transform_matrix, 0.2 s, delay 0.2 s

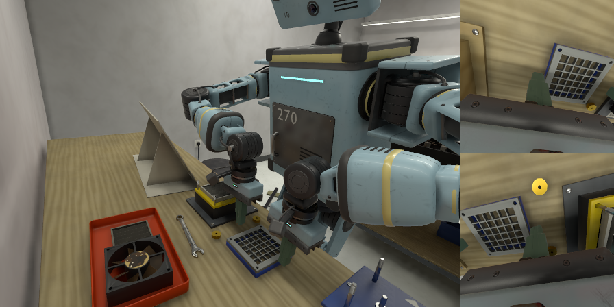R 320 78 47, -2 7 -100, 13 -99 -7, 0. L 301 240 46, 1 -7 -100, 12 -99 7, 0. Base. Camera 628 527 432, -47 -82 -34, -88 47 8
right matrix: 0.992 0.127 -0.018 0.320 0.128 -0.990 0.067 0.078 -0.009 -0.069 -0.998 0.047; gripper: 0.000
left matrix: 0.993 0.121 0.011 0.301 0.121 -0.990 -0.069 0.240 0.002 0.070 -0.998 0.046; gripper: 0.000
base: 0.000 0.000 0.000

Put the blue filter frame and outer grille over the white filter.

right matrix: 0.992 0.127 -0.018 0.320 0.127 -0.990 0.067 0.078 -0.009 -0.069 -0.998 0.045
left matrix: 0.993 0.121 0.011 0.301 0.121 -0.990 -0.069 0.239 0.002 0.070 -0.998 0.044
